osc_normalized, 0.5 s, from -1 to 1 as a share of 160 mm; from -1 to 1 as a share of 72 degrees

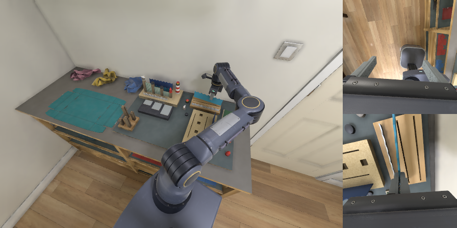R 129 -758 116, 0 -1 -100, 11 -99 1, 2. L 481 292 497, 0 0 -100, 0 -100 0, 110. Base. Head -57 51. Camera 13 -66 747, 34 -52 -78, -84 -54 0

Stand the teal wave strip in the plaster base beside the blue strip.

[-0.140, 0.556, 0.279, -0.011, -0.012, -0.455, 1.00, -0.002, 0.001, 0.001, 0.000, 0.000, 0.000, -1.00, 0.000, 0.000, 0.000, 0.000, 0.000]
